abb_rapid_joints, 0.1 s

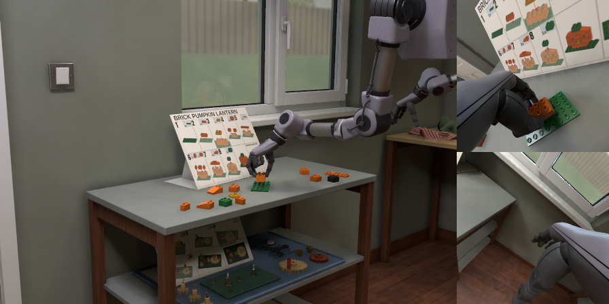R joints -41 68 124 17 -40 54, 364 -428 198, 0 0 -100, 100 0 0, 96, tips 15 -12 123, 26 105 124, 5 106 125, -16 106 122, -40 102 103. L joints 6 -5 78 -34 -58 52, 501 295 54, 0 0 -100, -75 -66 0, 26, tips 16 -26 124, 22 -67 125, 5 -67 125, -12 -43 56, -28 -40 51. Torso joints 657. Base. Camera -833 1570 477, 75 -63 -18, -64 -77 0
T_ROB_R: MoveAbsJ [-41.1,67.6,123.7,17.5,-39.6,53.5], vmax, fine, tool0;
T_ROB_R: g_MoveTo 96.0;
T_ROB_R: Set_thumb [15.0,-12.0,123.1];
T_ROB_R: Set_index [25.9,105.4,124.4];
T_ROB_R: Set_middle [5.0,106.3,125.3];
T_ROB_R: Set_ring [-16.1,106.2,121.7];
T_ROB_R: Set_little [-39.7,102.0,103.2];
T_ROB_L: MoveAbsJ [5.7,-5.3,78.4,-33.5,-58.4,51.8], vmax, fine, tool0;
T_ROB_L: g_MoveTo 25.9;
T_ROB_L: Set_thumb [15.6,-25.8,124.1];
T_ROB_L: Set_index [22.2,-66.6,125.4];
T_ROB_L: Set_middle [5.0,-66.8,124.9];
T_ROB_L: Set_ring [-11.8,-43.3,55.7];
T_ROB_L: Set_little [-27.7,-40.0,51.1];
Set_torso [656.7];
Set_base [0.0,0.0,0.0];

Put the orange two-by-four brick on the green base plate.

T_ROB_L: MoveAbsJ [6.1,-5.5,76.4,-35.0,-58.0,53.9], vmax, fine, tool0;
T_ROB_L: g_MoveTo 11.1;
T_ROB_L: Set_thumb [18.3,-49.8,116.1];
T_ROB_L: Set_index [21.2,-53.5,121.4];
T_ROB_L: Set_middle [5.0,-55.9,120.4];
T_ROB_L: Set_ring [-11.6,-42.7,55.9];
T_ROB_L: Set_little [-27.3,-39.5,51.3];
Set_base [0.0,0.2,0.0];
